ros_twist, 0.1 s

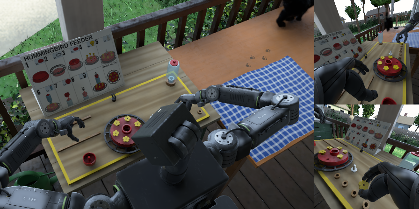R 406 -320 97, -13 43 -89, 96 27 -1, 21, tips 13 21 104, 20 54 105, 6 54 105, -8 35 47, -18 35 43. L 470 127 173, -32 -38 -87, -77 64 0, 50, tips 13 -8 104, 20 -71 105, 5 -70 105, -8 -34 55, -18 -33 50. Base. Camera -196 277 1281, 47 -36 -81, -51 -85 8

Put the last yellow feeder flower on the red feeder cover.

right_twist: {linear: {x: 0.011, y: 0.230, z: 0.020}, angular: {x: 0.00, y: 0.00, z: 0.00}}
right_gripper: {position: 0.006}
right_thumb: {thumb_x: 0.000, thumb_y: 0.000, thumb_z: 0.000}
right_index: {index_x: 0.000, index_y: 0.000, index_z: 0.000}
right_middle: {middle_x: 0.000, middle_y: 0.000, middle_z: 0.000}
right_ring: {ring_x: 0.000, ring_y: 0.000, ring_z: 0.000}
right_little: {little_x: 0.000, little_y: 0.000, little_z: 0.000}
left_twist: {linear: {x: 0.000, y: 0.000, z: 0.000}, angular: {x: 0.00, y: 0.00, z: 0.00}}
left_gripper: {position: 0.050}
left_thumb: {thumb_x: 0.000, thumb_y: 0.000, thumb_z: 0.000}
left_index: {index_x: 0.000, index_y: 0.000, index_z: 0.000}
left_middle: {middle_x: 0.000, middle_y: 0.000, middle_z: 0.000}
left_ring: {ring_x: 0.000, ring_y: 0.000, ring_z: 0.000}
left_little: {little_x: 0.000, little_y: 0.000, little_z: 0.000}
cmd_vel: {linear: {x: 0.000, y: 0.000}, angular: {z: 0.00}}
